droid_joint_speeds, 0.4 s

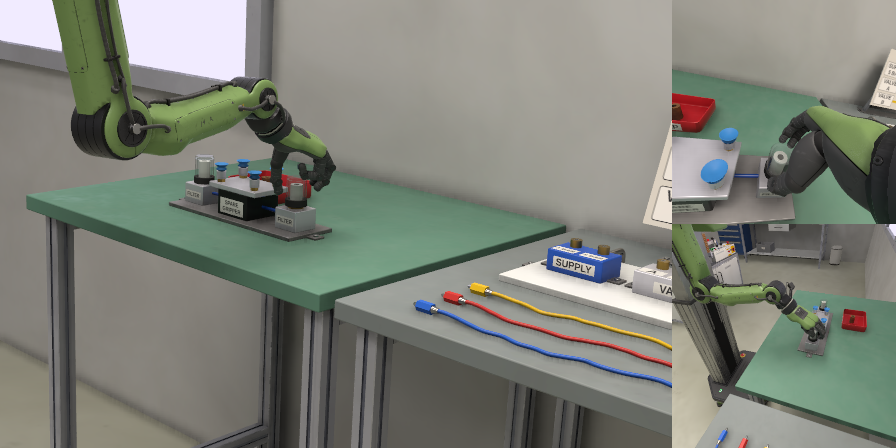R joints 4 4 95 -53 32, 554 -171 929, 23 26 -94, 90 -42 11, 55, tips 15 11 125, 24 82 126, 6 82 125, -10 40 66. Torso joints 871. Base. Camera -894 -1442 1354, 75 61 -25, 64 -77 4

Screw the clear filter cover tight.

[0.56, -0.07, -0.43, -0.94, -1.07, 0.42, 0.000, 0.000, 0.000, 0.000, 0.000, 0.000, 0.000, 0.000, 0.000, 0.000, 0.000, 0.000, 0.000, 0.000, 0.000, 0.000]
